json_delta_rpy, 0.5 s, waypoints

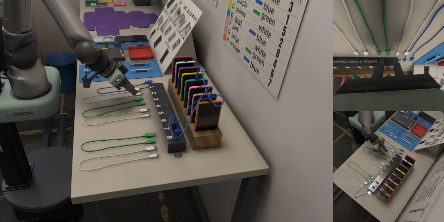R 437 -237 54, 62 14 -77, -21 98 0, 25. Base. Camera 335 -1148 621, 20 78 -59, 97 -22 4

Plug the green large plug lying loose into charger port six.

{"arm": {"position": {"x": 15.6, "y": 6.8, "z": -38.0}, "rotation": {"roll": 0.0, "pitch": -0.6, "yaw": 0.1}}, "base": {"forward": 0.0, "left": -0.2, "turn_left": 0.0}}
